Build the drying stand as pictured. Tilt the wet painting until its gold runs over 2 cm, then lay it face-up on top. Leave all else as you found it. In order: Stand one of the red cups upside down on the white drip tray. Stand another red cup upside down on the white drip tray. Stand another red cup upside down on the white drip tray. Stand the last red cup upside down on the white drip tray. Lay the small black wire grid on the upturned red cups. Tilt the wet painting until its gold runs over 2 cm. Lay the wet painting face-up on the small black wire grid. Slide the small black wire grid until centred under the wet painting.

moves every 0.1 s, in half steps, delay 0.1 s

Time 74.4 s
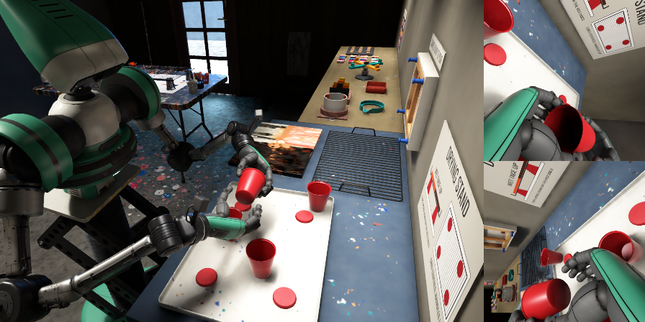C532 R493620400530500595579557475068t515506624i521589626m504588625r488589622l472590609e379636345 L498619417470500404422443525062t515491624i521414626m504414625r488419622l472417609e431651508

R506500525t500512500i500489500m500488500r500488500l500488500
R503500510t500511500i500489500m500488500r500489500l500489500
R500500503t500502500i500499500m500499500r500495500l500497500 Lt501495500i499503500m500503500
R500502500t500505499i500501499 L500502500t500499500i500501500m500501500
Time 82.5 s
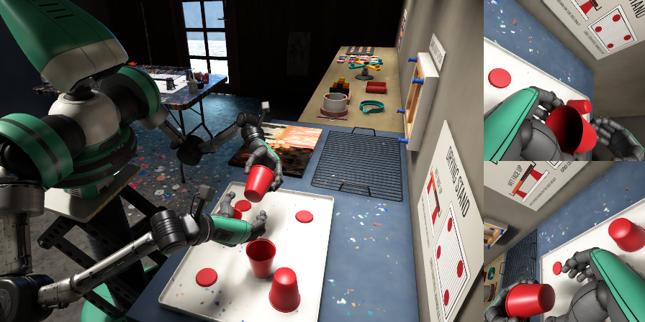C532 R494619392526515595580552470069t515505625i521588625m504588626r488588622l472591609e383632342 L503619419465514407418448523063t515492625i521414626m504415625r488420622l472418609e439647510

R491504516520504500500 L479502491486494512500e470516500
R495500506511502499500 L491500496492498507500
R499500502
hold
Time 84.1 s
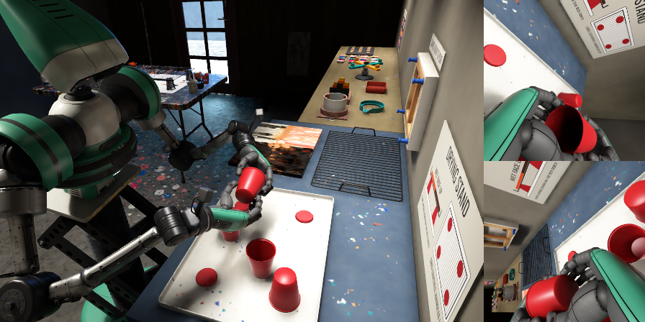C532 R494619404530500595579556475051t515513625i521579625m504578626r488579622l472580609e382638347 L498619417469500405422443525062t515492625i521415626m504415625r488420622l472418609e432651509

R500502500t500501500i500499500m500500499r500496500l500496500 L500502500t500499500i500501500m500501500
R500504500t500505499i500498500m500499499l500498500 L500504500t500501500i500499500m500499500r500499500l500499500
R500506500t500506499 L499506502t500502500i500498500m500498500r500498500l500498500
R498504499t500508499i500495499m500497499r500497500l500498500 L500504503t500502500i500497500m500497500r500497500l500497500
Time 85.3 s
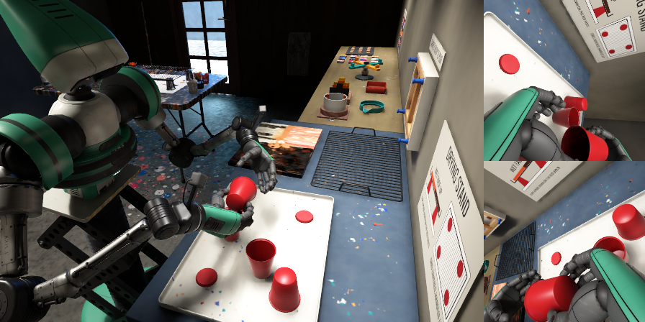C532 R488620398523527594581549467048t515514624i521577625m504576625r488570622l472572609e381631340 L501620427469500405422443525088t515505624i521402626m504402625r488401622l473405607e431650514

R464494465464488500500
R464494468464488500500
R464494468464488500500
R464494468464488500500
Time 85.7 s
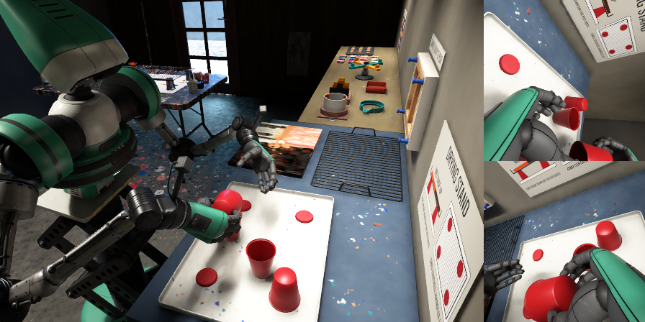C532 R480620390515550585584539462048t515514624i521577625m504576625r488570622l472572609e378623334 L501620427469500405422443525088t515505624i521402626m504402625r488401622l473405607e431650514

R464494465464490500500
R464496468466490502500t499508500i500495500
R466496472466488502500
R469496474464488500500
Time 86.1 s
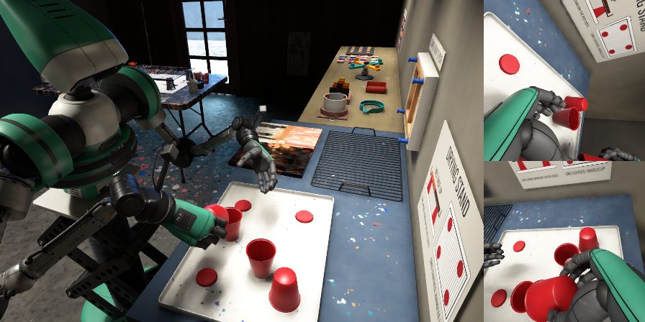C532 R472620382509571570587530459048t515514624i521577626m504576625r488570622l472572609e374615329 L501620427469500405422443525088t515505624i521402626m504402625r488401622l473405607e431650514

R477500480464488500500
R486506489464488500500
R492520497466490499500
R498534503466490499500
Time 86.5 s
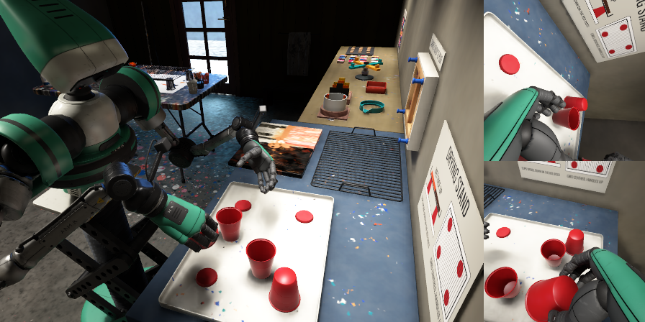C532 R467621378504587549590519460048t514514625i521577626m504577626r488570622l472572609e373610327 L501620427469500405422443525088t515505624i521402626m504402625r488401622l473405607e431650514

R498548506464488500500
R499558504464488500500
R501560506464490500500
R500558507467490500500
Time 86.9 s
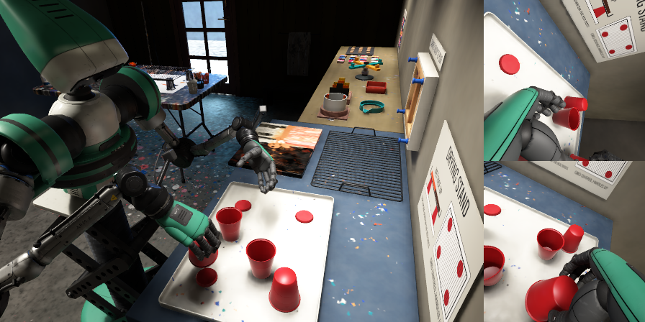C532 R467633377500597525593509464048t514514625i521577626m504577626r488570622l472572609e376612328 L501620427469500405422443525088t515505624i521402626m504402625r488401622l473405607e431650514

R500548507470490500500
R499536504472492501500
R499520502480494500500
R499510502490496500500t501508499i500495499
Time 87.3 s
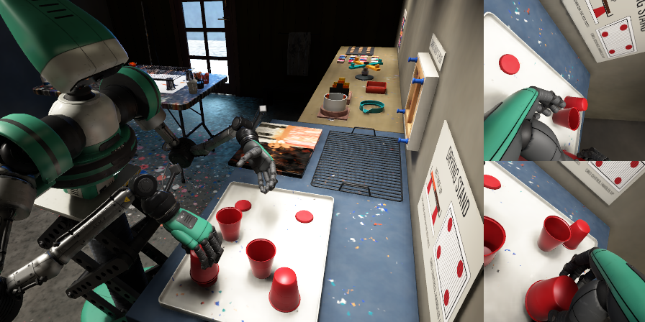C532 R467642378499600503595502469048t514514625i521577626m504577626r488570622l472572609e380615330 L501620427469500405422443525088t515505624i521402626m504402625r488401622l473405607e431650514

hold
hold
hold
R503502500498500499500
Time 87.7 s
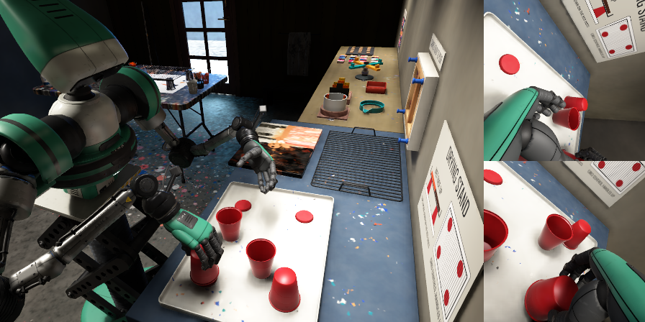C532 R467643378499600500596501470048t514514624i521577625m504577626r488570622l472572609e380616330 L501620427469500405422443525088t515505624i521402626m504402625r488401622l473405607e431650514

R504508498
R504514498
R503518500t501506500i500496500m500498500
R500516500t500502500i500499500m500499500
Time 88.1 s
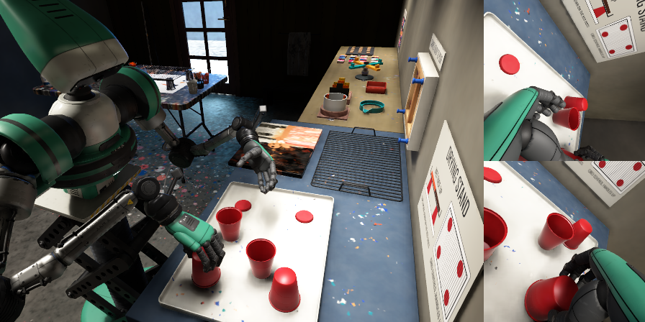C532 R468645377500600500596500470048t514514624i521577625m504577626r488570622l472572609e380617330 L501620427469500405422443525088t515505624i521402626m504402625r488401622l473405607e431650514

R500510500t500499500i500501500m500501500r500501500l500501500
R500504500t500499500i500501500r500502500l500502500
Rr500501500l500501500
Rt500499500i500501500m500501500r500501500l500501500
R500494500t500496500i500504500m500504500r500504500l500504500
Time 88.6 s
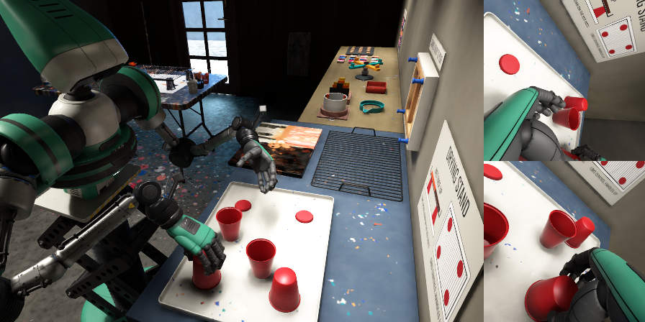C532 R468647377500600500596500470051t515512625i521578626m504578626r488572622l472574609e380617331 L501620427469500405422443525088t515505624i521402626m504402625r488401622l473405607e431650514

R500478500t500491500i500509500m500511500r500513500l500515500
R500462500t500488500i500514500m500515500r500522500l500519498
R500454503t500487500i500515500m500516500r500521500l500518496e518486496
R503458510499496502500r500514499
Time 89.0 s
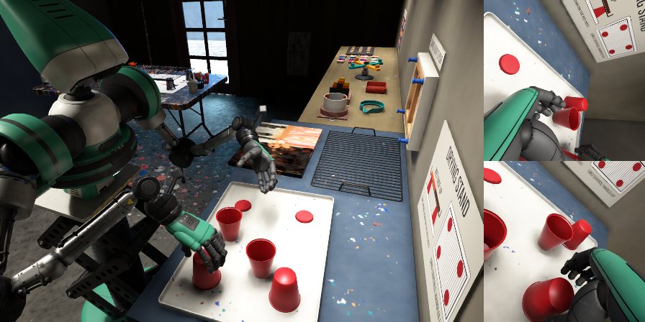C532 R468643377500600500595500470070t514504625i521588626m504588626r488585622l472588609e381616330 L501620427469500405422443525088t515505624i521402626m504402625r488401622l473405607e431650514

R507472520499490502500m500505499l500505498
R513488533500486500500t501499500
R521496551501482498500
R528498569501480498500
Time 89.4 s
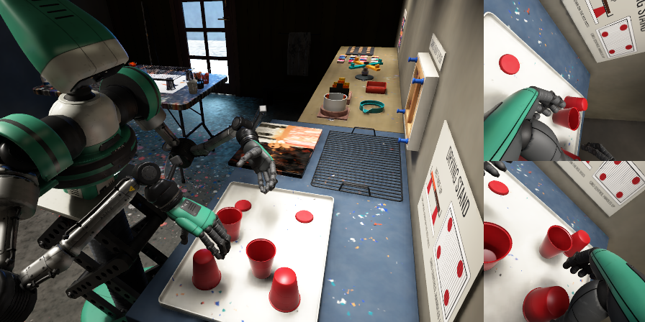C532 R469637382499600499597500476088t515495625i521598626m504598625r488599621l472598605e386616331 L501620427469500405422443525088t515505624i521402626m504402625r488401622l473405607e431650514

R531500581500478500500
R534500587500478500500
R532500583501478498500
R528500575501478498500
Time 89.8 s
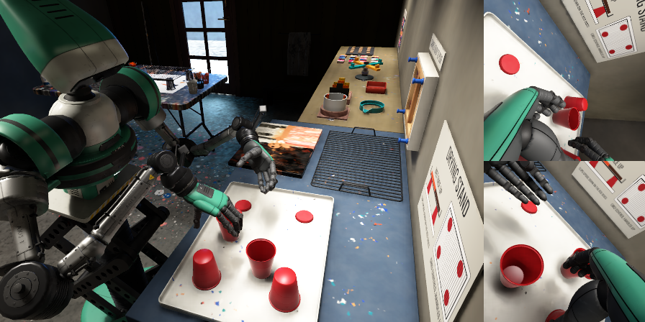C532 R476637398499600499600501492088t515495625i521598626m504599625r488599621l472599605e400621340 L501620427469500405422443525088t515505624i521402626m504402625r488401622l473405607e431650514

R523500558501480498500e538500529
R516500542503484500500e527496518
R509498524503490500500e514498511
R504500511500494500500
